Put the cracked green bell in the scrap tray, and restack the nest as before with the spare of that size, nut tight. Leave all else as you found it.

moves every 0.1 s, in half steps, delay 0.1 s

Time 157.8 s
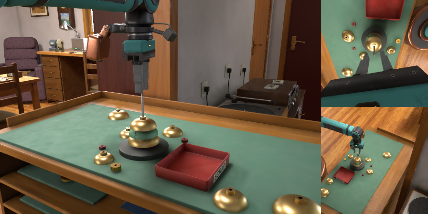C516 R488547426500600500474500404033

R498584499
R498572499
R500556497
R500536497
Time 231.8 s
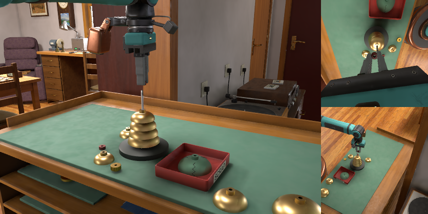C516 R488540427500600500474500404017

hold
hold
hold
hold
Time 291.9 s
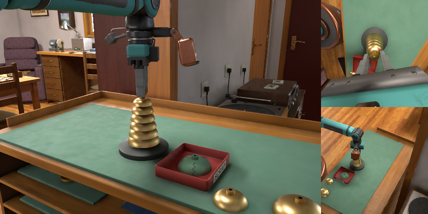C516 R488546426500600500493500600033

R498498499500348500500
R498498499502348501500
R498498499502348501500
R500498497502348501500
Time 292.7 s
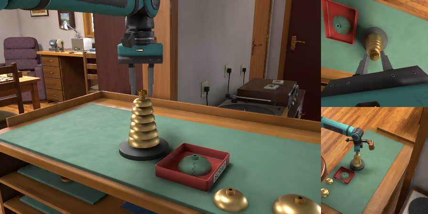C516 R488546426500600500401500485033

R498496499500438500500
hold
hold
R500498497
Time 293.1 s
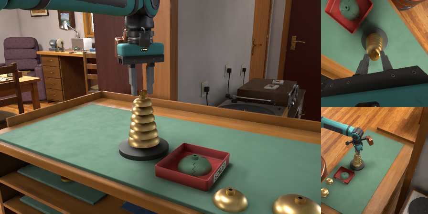C516 R488546426500600500409500459033

hold
hold
R500498497500506500467
R498498499500516500500
R498498499500546500500
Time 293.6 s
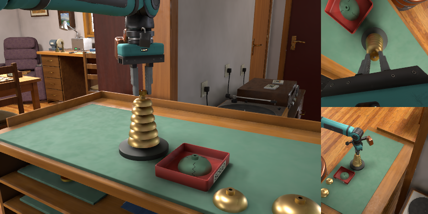C516 R488546426500600500408500461023

R500498500500576500500
R500498500500600500500
R500498500500610500500
R500498500501614498500
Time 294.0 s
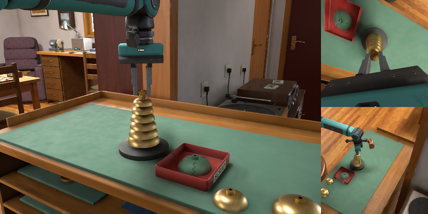C516 R488546426500600500400500506023

R500498500501614498500
R501498498501604498500
R501498498501592498500
R501498498501580498500
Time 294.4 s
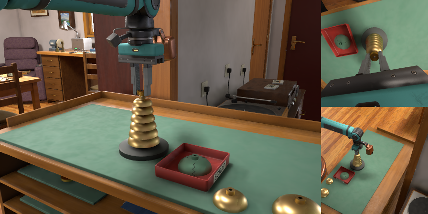C516 R488546426500600500420500560023

R501498498500576500500
R501498498500574500500
R501498498500574500500
R501498498500574500500
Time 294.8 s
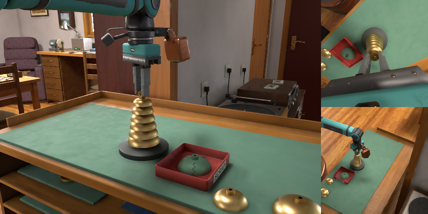C516 R488546426499600500450500587023

R501498498500574500500
R500498497498574499500
R500498497498574499500
R500498497498574499500
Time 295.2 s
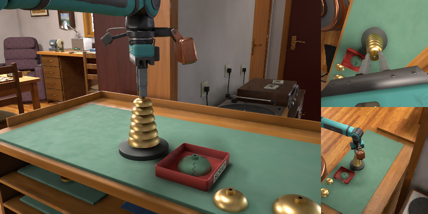C516 R488546426500600500488500599023

R500498497500574500500
R500498497500574500500
R500498497500570500500
R498498499500558500500
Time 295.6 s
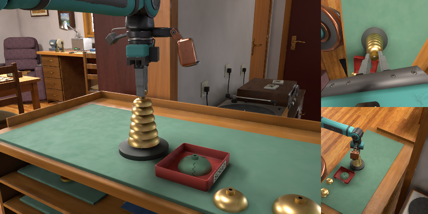C516 R488546426500600500527500596023

R498498499500544500500
R498498499500534500500
R498498499500528500500
R500498497500526500500
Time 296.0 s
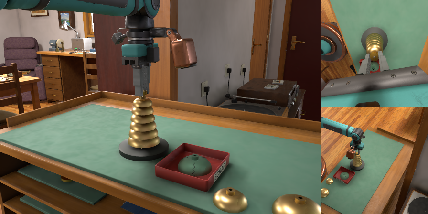C516 R488546426500600500547500588023

R500498497500526500500
R498498499500494500500
hold
hold
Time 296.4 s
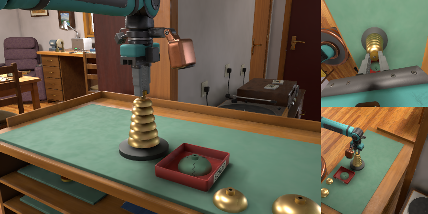C516 R488546426500600500550500586023

hold
hold
R500498497500498500515
hold
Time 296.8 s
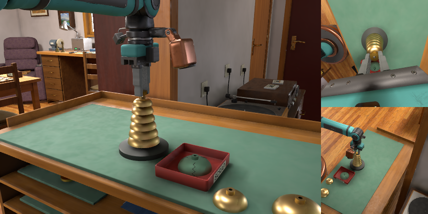C516 R488546426500600500548500588024

hold
hold
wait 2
R498466499
R498434499
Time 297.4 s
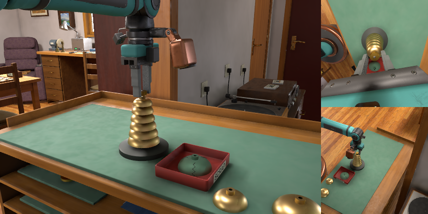C516 R488546426500600500548500588038

R498402499
R500390497
R500402497
R500426497
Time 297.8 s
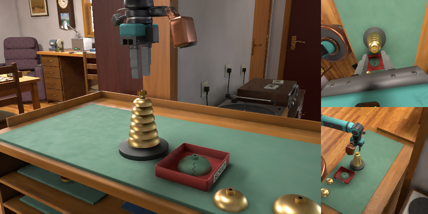C516 R488530426500600500548500588038

R500456497
hold
hold
hold
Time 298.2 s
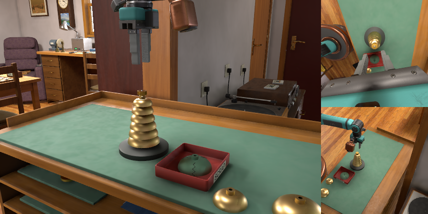C516 R488525426500600500548500588038

hold
hold
hold
hold
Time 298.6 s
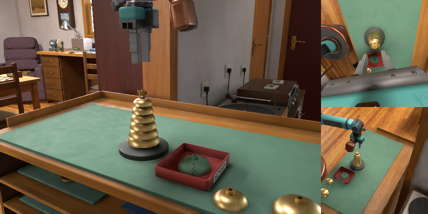C516 R488525426500600500548500588038

hold
hold
hold
hold
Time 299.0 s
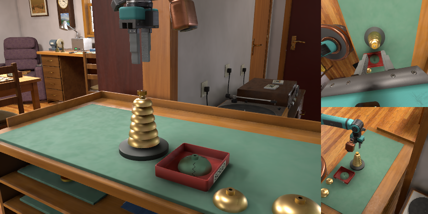C516 R488525426500600500548500588038

done
